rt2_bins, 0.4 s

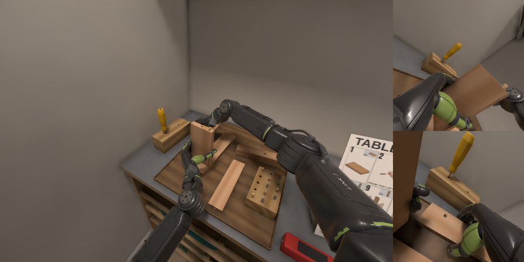R 676 -167 25, 1 10 -100, 72 69 7, 68, tips 15 6 125, 21 88 126, 4 88 125, -12 89 122, -28 91 109. L 542 -142 99, 64 -77 1, -77 -64 0, 86, tips 15 5 124, 21 -103 125, 4 -88 127, -13 -93 123, -29 -97 106. Base. Head -13 38. Camera 107 -21 522, 77 -17 -61, -22 -98 0

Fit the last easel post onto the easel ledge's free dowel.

0 127 128 126 128 128 128 78 128 129 128 128 127 128 128 126 128 128 127 128 128 127 128 128 128 128 128 128 128 66 128 128 128 128 128 128 128 128 128 128 128 128 128 130 128 128 128 128 128 128
